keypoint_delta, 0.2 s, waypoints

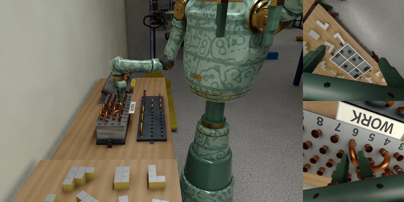R -196 577 1247, 0 100 1, 49 1 -87, 21. L 193 90 507, 0 100 0, 54 0 -84, 110. Base. Camera 727, -1 43 90, 100 2 0

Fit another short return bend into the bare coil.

R508480503499500498502500500 L500500499 B500500500
